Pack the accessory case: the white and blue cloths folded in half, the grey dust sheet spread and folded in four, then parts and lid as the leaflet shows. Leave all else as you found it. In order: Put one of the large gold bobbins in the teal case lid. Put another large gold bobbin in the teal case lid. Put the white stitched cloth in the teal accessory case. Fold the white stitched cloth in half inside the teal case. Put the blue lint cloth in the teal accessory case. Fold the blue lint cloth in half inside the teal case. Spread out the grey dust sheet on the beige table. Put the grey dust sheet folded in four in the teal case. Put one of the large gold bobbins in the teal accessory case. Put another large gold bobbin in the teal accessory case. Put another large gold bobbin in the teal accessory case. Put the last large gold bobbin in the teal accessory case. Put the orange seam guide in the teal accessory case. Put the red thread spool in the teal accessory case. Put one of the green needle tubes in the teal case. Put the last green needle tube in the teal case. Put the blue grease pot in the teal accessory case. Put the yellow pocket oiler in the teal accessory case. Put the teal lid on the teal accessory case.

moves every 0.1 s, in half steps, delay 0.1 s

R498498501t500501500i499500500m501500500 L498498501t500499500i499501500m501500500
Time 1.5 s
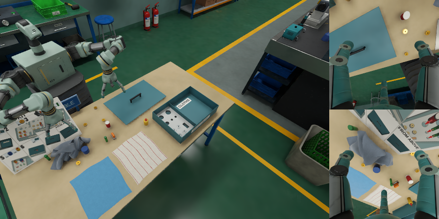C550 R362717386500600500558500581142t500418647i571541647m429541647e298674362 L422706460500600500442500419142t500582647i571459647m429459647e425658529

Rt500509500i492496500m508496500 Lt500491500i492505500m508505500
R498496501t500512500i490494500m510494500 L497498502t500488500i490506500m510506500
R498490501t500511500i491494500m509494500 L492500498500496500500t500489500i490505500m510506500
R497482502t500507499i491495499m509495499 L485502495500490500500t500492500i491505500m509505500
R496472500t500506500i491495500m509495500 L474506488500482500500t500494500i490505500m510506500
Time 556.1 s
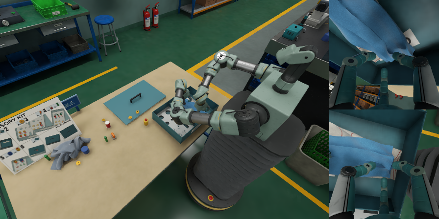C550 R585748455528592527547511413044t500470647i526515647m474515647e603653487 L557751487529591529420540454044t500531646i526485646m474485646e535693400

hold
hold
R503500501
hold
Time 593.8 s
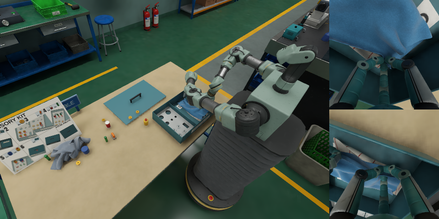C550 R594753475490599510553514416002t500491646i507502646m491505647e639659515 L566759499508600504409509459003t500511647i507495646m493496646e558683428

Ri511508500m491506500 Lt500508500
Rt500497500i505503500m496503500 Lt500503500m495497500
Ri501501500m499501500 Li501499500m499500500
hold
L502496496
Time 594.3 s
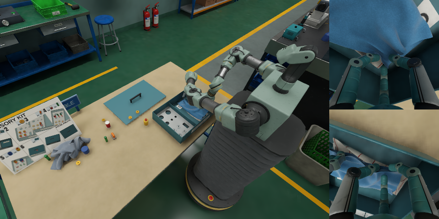C550 R594753475490599510553514416024t500480647i518510646m483510647e639659515 L566759499508600504409509459024t500521647i517490647m483490646e558683428

R502498499
L505496497
R504496500 L506496498
R504496500 L506494498
R506496501 L506494498
R504496502 L506494498
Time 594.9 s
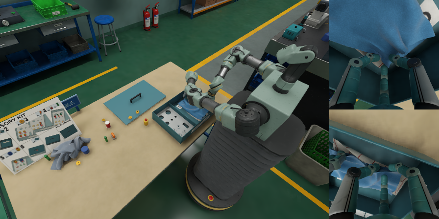C550 R595753475490599510553514416024t500480647i518510646m483510647e639659515 L567759500508600504409509459024t500521647i517490647m483490646e558683428

R503496501 L506494498
R503492501 L505492497
R503488498 L505488497
R502482499 L504482495
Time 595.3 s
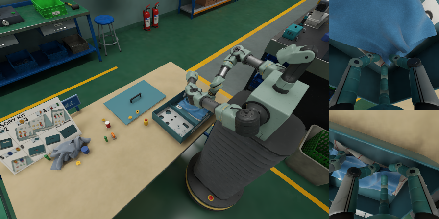C550 R595753476490599510553514416024t500480647i518510646m483510647e640658516 L567758500508600504409509459024t500521647i517490647m483490646e559682429

R502478499 L502476496
R502474499 L501472497
R501472497 L502470496
R501470497 L502470496
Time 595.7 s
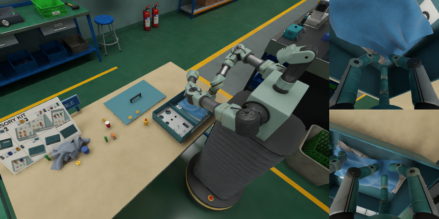C550 R596749476490599510553514416024t500480647i518510646m483510647e641656516 L568755500508600504409509459024t500521647i517490647m483490646e557681429

R502470496 L501470494
R501466494501500497500e497470502 L498464494
R502460492498500497500e496464500 L495456492498500501500
R501452487497500495500e494464499 L490446488499500503500
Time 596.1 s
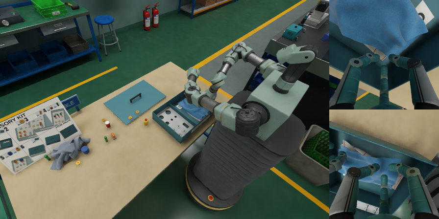C550 R596745476490599510553514416024t500480647i518510646m483510647e641653517 L568750500508600504409509459024t500521647i517490647m483490646e555679428

R501444483497500495500e498464501 L486438483498500504500
R503440482497500495500 L484432482499500506500
R502438480495500496500 L483432480
R503438479494500494500 L483430480498500504500
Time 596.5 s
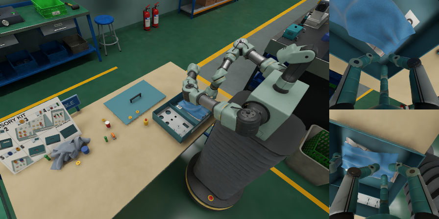C550 R596736474493599508554511416024t500480647i517510646m483510647e640646517 L565740498506600503409506459024t500520647i517490647m483490646e550673427

R503436479494500494500 L482432479498500504500
R503438479494500494500e496452493 L483430480496500505500
R502438480496500493500e497454495 L481430481
R502438480494500494500 L483432480498500504500
